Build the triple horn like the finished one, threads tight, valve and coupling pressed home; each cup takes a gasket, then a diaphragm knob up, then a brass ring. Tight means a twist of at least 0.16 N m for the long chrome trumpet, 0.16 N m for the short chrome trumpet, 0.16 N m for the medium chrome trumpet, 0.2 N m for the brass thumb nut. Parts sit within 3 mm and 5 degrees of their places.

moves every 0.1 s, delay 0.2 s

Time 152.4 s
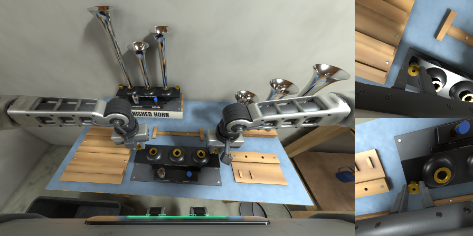C552 R536620301500600500401500514024e605545290 L459620304501600500600499504025e391547287 E500552

R501500501500560500500 L499500499501559500500
R501500501500561500500 L499500499501559500500e502491503
R501500501500561499500 L499500500500559501500
R501500501500560499500 L499500500500559501500
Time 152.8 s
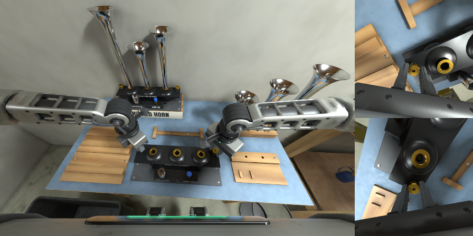C552 R536620301500600500447500585024e605548289 L459620304501600500568500427025e392543288 E500552

R501500501500560500500 L499500500500559500500e503489504
R501500500500560500500 L499500500501560500500
R501500500500560499500 L499500500501560500500
R501500500500560499500e500507497 L499500500501559500500
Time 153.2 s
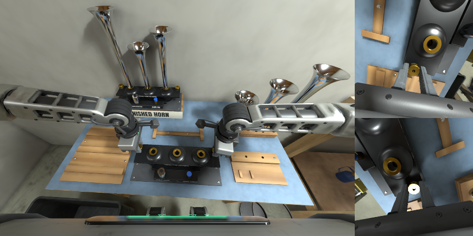C552 R536620301500600500531500595024e606552287 L459620304501600500489500401025e393539290 E500552

R501500500500560500500 L499500501501559500500
R501500500500560500500 L499500501501559500500
R501500500500560499500 L499500501501559500500e504489504
R501500500500560499500 L500500501501559500500
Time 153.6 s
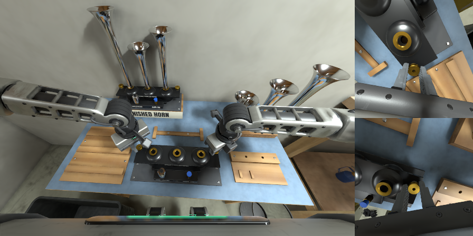C552 R536620301500600500593500537024e606556285 L459620304501600500417500444025e394536291 E500552

R500500500500559500500 L500500501501559500500
R500500500500559500500e499508496 L500500501501559500500
R500500500500560500500 L500500501500559500500
R500500500500560500500 L500500501500559500500
